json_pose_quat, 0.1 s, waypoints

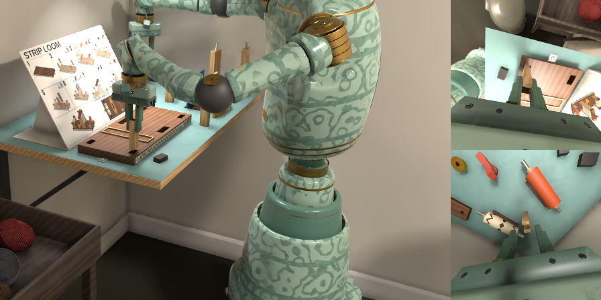R 491 -600 114, -1 0 -100, 96 28 -1, 38. L 543 93 102, -1 0 -100, 87 -50 0, 15. Base. Camera 583 1672 741, -17 -90 -40, -99 15 7
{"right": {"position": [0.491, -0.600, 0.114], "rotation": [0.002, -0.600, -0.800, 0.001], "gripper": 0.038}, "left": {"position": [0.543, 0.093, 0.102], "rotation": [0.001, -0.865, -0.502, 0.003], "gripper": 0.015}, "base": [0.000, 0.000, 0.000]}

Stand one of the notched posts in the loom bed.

{"right": {"rotation": [0.002, -0.599, -0.801, 0.002]}, "left": {"position": [0.543, 0.094, 0.101], "rotation": [0.001, -0.867, -0.498, 0.002], "gripper": 0.000}}
